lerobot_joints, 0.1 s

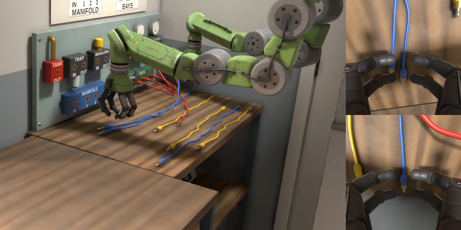R joints 15 13 66 22 44 -125 24, 583 -332 49, 0 0 -100, 100 9 0, 22, tips 19 -19 131, 18 19 130, -18 19 131, -18 -19 130. L joints 3 10 66 27 46 -128 29, 589 223 48, 0 0 -100, -97 24 0, 23, tips 19 19 131, 18 -19 131, -18 -20 131, -18 20 131. Torso joints 705. Base. Camera -218 1524 589, 40 -86 -32, -89 -45 9
{"right_j1.pos": 15.1, "right_j2.pos": 13.3, "right_j3.pos": 65.6, "right_j4.pos": 21.7, "right_j5.pos": 43.9, "right_j6.pos": -125.0, "right_j7.pos": 23.6, "right_grip.pos": 18, "right_thumb_x.pos": 18.6, "right_thumb_y.pos": -19.1, "right_thumb_z.pos": 130.6, "right_index_x.pos": 18.4, "right_index_y.pos": 19.2, "right_index_z.pos": 130.4, "right_middle_x.pos": -18.4, "right_middle_y.pos": 19.3, "right_middle_z.pos": 130.6, "right_ring_x.pos": -18.4, "right_ring_y.pos": -18.6, "right_ring_z.pos": 130.2, "left_j1.pos": 3.0, "left_j2.pos": 9.7, "left_j3.pos": 66.1, "left_j4.pos": 27.0, "left_j5.pos": 46.0, "left_j6.pos": -128.2, "left_j7.pos": 28.9, "left_grip.pos": 18, "left_thumb_x.pos": 18.7, "left_thumb_y.pos": 19.4, "left_thumb_z.pos": 130.8, "left_index_x.pos": 18.4, "left_index_y.pos": -19.4, "left_index_z.pos": 130.6, "left_middle_x.pos": -18.4, "left_middle_y.pos": -19.5, "left_middle_z.pos": 130.9, "left_ring_x.pos": -18.4, "left_ring_y.pos": 19.6, "left_ring_z.pos": 130.6, "t1.pos": 705.4, "forward.pos": 0.0, "left.pos": 0.0, "turn_left.pos": 0.0}

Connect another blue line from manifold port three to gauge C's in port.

{"right_j1.pos": 15.1, "right_j2.pos": 13.6, "right_j3.pos": 63.1, "right_j4.pos": 22.3, "right_j5.pos": 42.4, "right_j6.pos": -122.6, "right_j7.pos": 22.4, "right_grip.pos": 18, "right_thumb_x.pos": 18.6, "right_thumb_y.pos": -19.3, "right_thumb_z.pos": 131.1, "right_index_x.pos": 18.4, "right_index_y.pos": 19.5, "right_index_z.pos": 130.4, "right_middle_x.pos": -18.4, "right_middle_y.pos": 20.0, "right_middle_z.pos": 130.4, "right_ring_x.pos": -18.4, "right_ring_y.pos": -18.5, "right_ring_z.pos": 130.3, "left_j1.pos": 4.3, "left_j2.pos": 10.9, "left_j3.pos": 62.5, "left_j4.pos": 27.4, "left_j5.pos": 44.2, "left_j6.pos": -125.3, "left_j7.pos": 26.3, "left_grip.pos": 18, "left_thumb_x.pos": 17.9, "left_thumb_y.pos": 19.7, "left_thumb_z.pos": 130.9, "left_index_x.pos": 18.4, "left_index_y.pos": -19.9, "left_index_z.pos": 130.6, "left_middle_x.pos": -18.4, "left_middle_y.pos": -20.0, "left_middle_z.pos": 131.3, "left_ring_x.pos": -18.4, "left_ring_y.pos": 20.2, "left_ring_z.pos": 131.0, "t1.pos": 705.3, "forward.pos": 0.0, "left.pos": 0.0, "turn_left.pos": 0.0}
